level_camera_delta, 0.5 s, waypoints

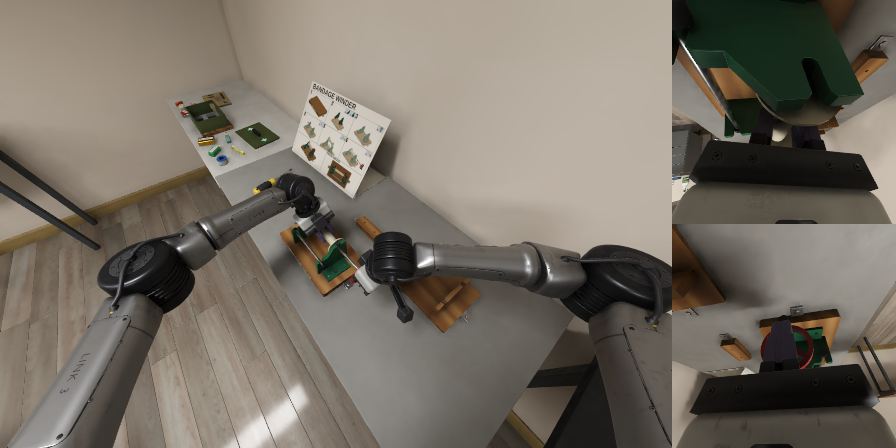R 83 532 233, -13 98 17, -80 0 -60, 0. L -31 542 385, 40 91 -13, 77 -26 58, 23. Base. Head -1 52. Camera 631, 0 79 61, 100 0 0

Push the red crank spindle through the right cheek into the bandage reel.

R466500545500500500500 L500500500500500500494 B500500500 E501500
